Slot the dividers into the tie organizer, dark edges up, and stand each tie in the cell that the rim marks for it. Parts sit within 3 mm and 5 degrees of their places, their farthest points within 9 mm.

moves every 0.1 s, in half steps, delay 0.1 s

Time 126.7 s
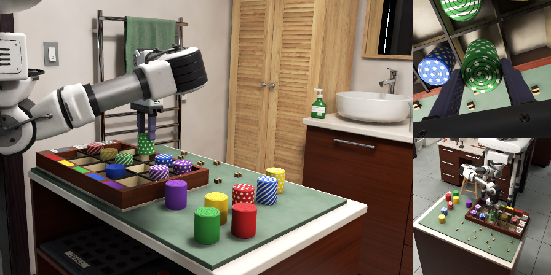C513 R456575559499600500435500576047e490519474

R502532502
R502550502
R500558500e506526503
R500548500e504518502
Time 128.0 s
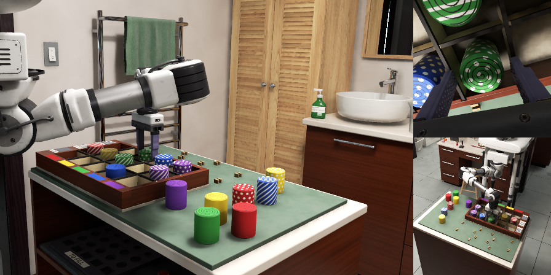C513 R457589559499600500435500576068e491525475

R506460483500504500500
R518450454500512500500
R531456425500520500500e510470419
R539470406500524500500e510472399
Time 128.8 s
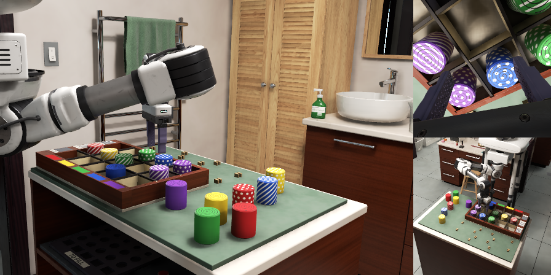C513 R469578530499600500458499591076e493518442

R540502396500526500500e481500385
R540502396500526500500e473502386
R542502397498526500500
R542506397498528500500
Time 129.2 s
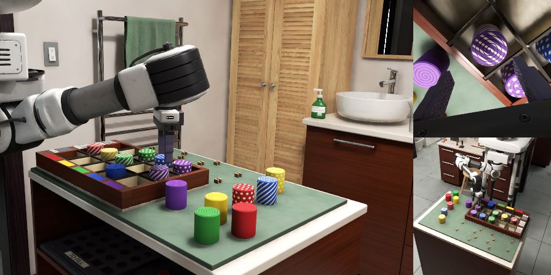C513 R477578508499600501475499597076e488518418

R539510402500526500500
R529518423500520500500e463510425
R519524450498512500500
R510518477498506500500
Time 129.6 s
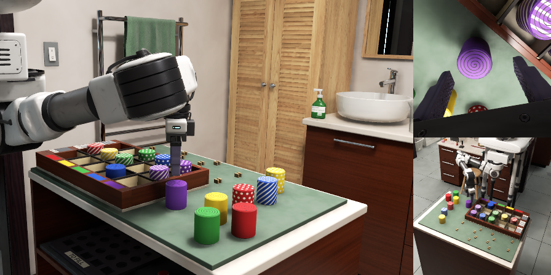C513 R484581492499600501490499599076e481521401

hold
hold
hold
R500520500
R500538500
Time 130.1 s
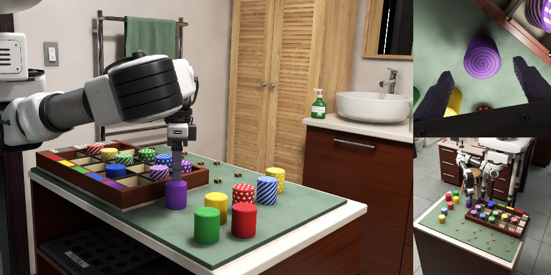C513 R484583492499600500491500600076e481522401

R500542500
R500534500
R500520500
hold
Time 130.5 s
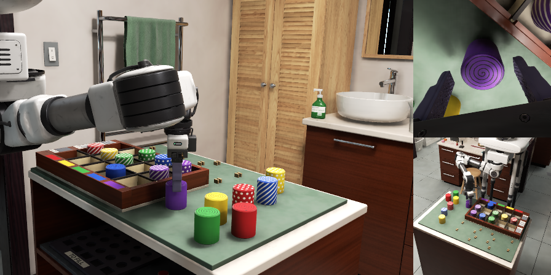C513 R484591491499600500491500600076e482526401

hold
R498500500500500500469
hold
hold
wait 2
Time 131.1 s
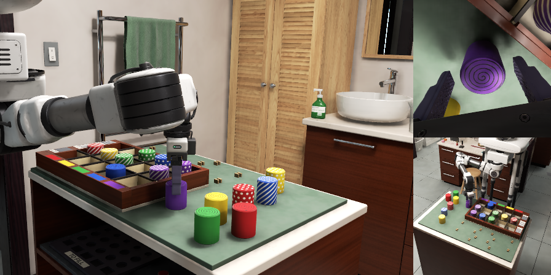C513 R484591491499600500491500600063e482526401

hold
hold
hold
R500496500
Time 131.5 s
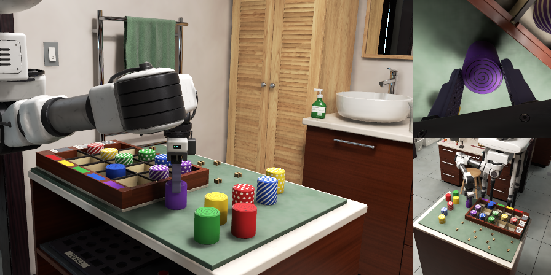C513 R484591491499600500491500600047e482526401

R500478502500500500497
R498452502e492472501
R486422505e488456505
R469406511e489450511
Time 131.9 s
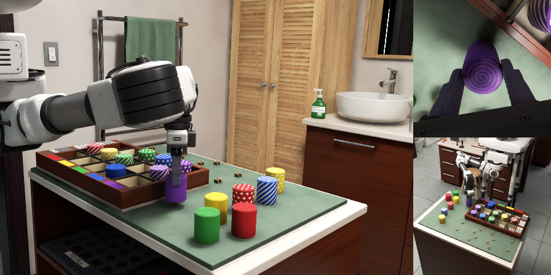C513 R483582492499600500491500600047e481521401

R440416522e496452522
R415444530e512476537
R401478538e529500551
R401506538
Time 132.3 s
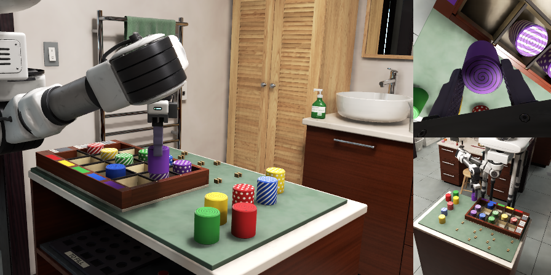C513 R467569497500600500491500600047e483515408

R424528527
R455538514
R482528506
R494512503
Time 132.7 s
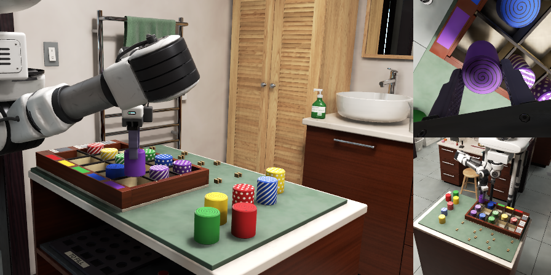C513 R457575501499600500491500600047e486515415

hold
hold
R502516500
R502534500
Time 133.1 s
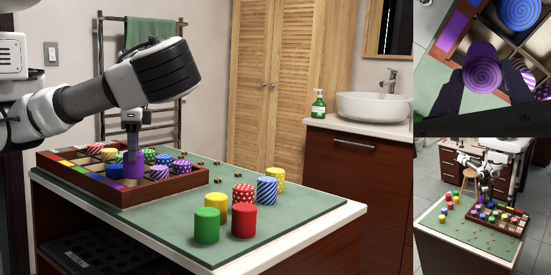C513 R457577501499600500491500600047e486516415

R500550500
R500556500
R498548500e507512505
R500532500500500500521
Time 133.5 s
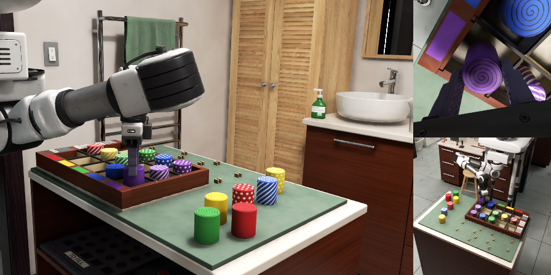C513 R457587501499600500491500600047e488520416

R500514500
hold
hold
hold
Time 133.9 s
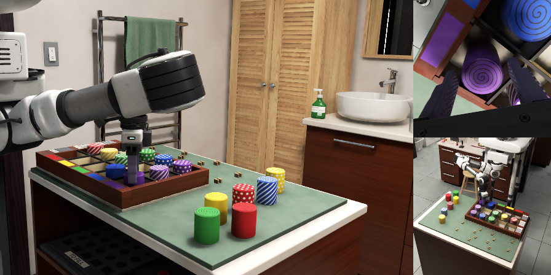C513 R457589501499600500491500600068e488520417

hold
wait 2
R504482498500500500508
R513462491
R540452476
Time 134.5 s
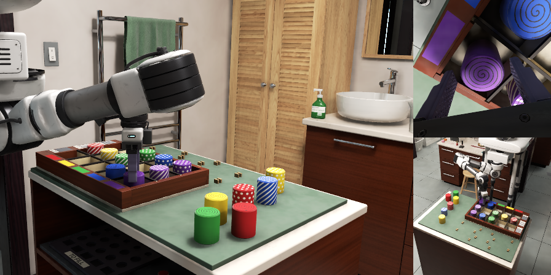C513 R458585500499600500491500600069e487519415

R566456459
R585468448
R591482445e465520431
R595492443e466520441
